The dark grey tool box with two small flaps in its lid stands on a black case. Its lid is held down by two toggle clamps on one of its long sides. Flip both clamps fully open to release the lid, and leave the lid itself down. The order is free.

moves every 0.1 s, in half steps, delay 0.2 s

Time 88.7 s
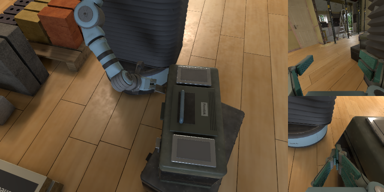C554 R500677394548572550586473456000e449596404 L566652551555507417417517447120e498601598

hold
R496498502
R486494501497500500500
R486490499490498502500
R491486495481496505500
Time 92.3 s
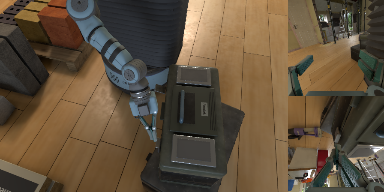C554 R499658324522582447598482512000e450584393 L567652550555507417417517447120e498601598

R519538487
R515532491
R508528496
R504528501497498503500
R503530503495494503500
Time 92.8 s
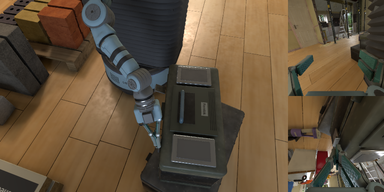C554 R502666321521582447598482511000e460592396 L567652550555507417417517447120e498601598

R499532504494486508500
R496536505493482512500
R496536505491480514500 L501498496
R498536506490480512500
R496536505493480512500
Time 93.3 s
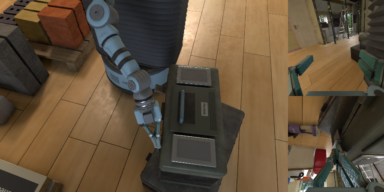C554 R501667321522579443597487521000e460594398 L566653551555507417417516447120e498601598

R496536505494484511500
R497534503497490507500
R500534503
hold
hold
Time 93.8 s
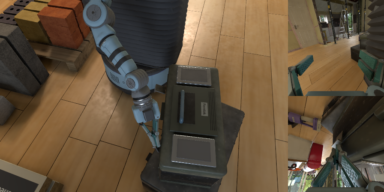C554 R500668322523576440594498533000e458594399 L566653551555507417417516447120e498601598

R507530501504500498500
R501526498505502497500
R493516497505506494500
R483514496505512491500
R477518497504516488500
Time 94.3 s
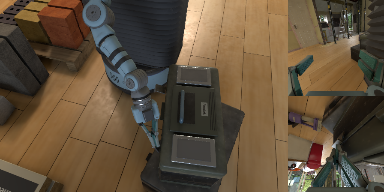C554 R499668322523577441594497533000e457594398 L566653551555507417417516447120e498601598

R476522498504518485500
R477524500504518488500
R478526498504516488500
R483528499503516490500
R490526500502512491500
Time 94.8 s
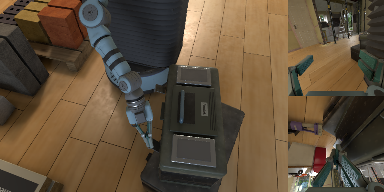C554 R493671322523578442597486520000e455594399 L566652551555507417417517447120e498601598

R494524501502510494500
R497520500502506494500
hold
hold
R503510500502502501500
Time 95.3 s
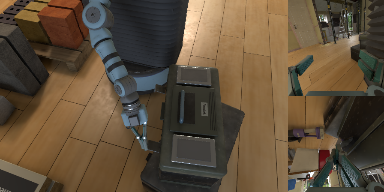C554 R490675322524577441597480512000e457596400 L566652551555507417417517447120e498601598

hold
hold
hold
R494504501
R483496502
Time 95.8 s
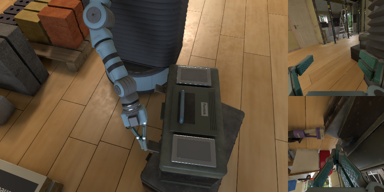C554 R490676322523578442597480511000e457596400 L566652551555507417417517447120e498601598

R474474500501506498500
R466450501503510500540
R455436502504514501540
R445432501504514501540
R445440501504512501540
